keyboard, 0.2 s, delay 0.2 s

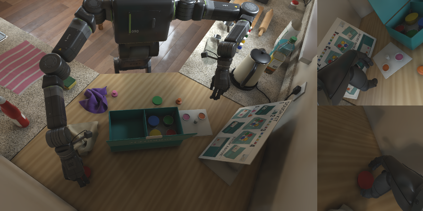R -212 963 226, 8 100 3, 39 0 -92, 70, tips 15 5 125, 24 92 126, 6 89 125, -10 40 66, -21 40 59. L 378 825 610, 0 100 0, 0 0 100, 39, tips 15 -20 124, 24 -74 125, 6 -74 125, -10 -40 66, -21 -39 60. Base. Camera 988, 10 85 52, 99 -12 0

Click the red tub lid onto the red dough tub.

R> f3 z2
